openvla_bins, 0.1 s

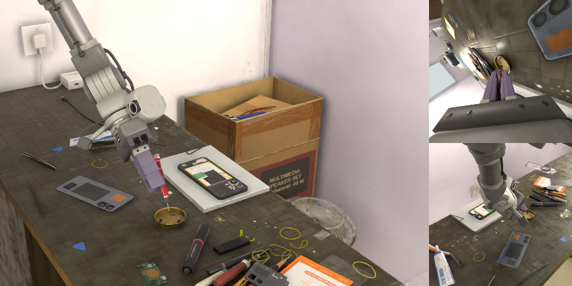R -113 77 1198, 47 86 -21, -25 36 90, 10. Camera 667, 1 -89 -45

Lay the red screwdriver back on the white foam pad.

128 128 128 128 128 128 4
